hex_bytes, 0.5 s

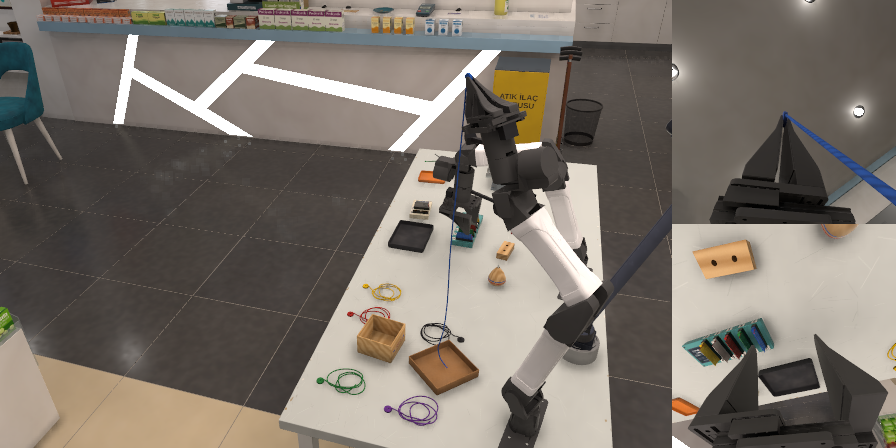R 385 1026 1616, -5 100 4, -48 1 -88, 75. L 239 378 1107, -26 -92 31, -91 13 -39, 4. Camera 1147, -3 53 85, 100 5 0

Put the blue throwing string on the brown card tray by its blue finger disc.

8008008008008008000009C98A93956BFB6A80AFFF
